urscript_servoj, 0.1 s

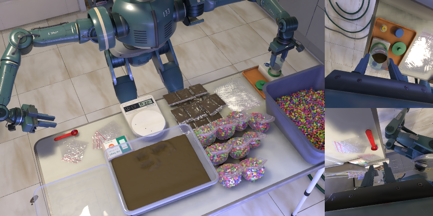R joints 7 100 -38 69 157 -96 54, 298 -521 108, 2 80 -59, -100 3 0, 27. L joints 92 90 -90 99 -90 93 -165, 366 512 111, -1 0 -100, 10 -100 -1, 51. Torso joints 209. Base. Camera 1314 -442 1233, -61 24 -76, 39 92 -2
servoj([0.1307, 1.7437, -0.6635, 1.2105, 2.7451, -1.6695, 0.9446]) # right
rq_move(193) # right
servoj([1.6099, 1.5729, -1.5621, 1.7314, -1.5658, 1.6285, -2.8876]) # left
rq_move(137) # left
set_torso([0.209])
set_base([0.000, 0.000, 0.0000])

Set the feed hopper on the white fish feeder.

servoj([1.5922, 1.5733, -1.5725, 1.7308, -1.5685, 1.6016, -2.8807]) # left
rq_move(146) # left
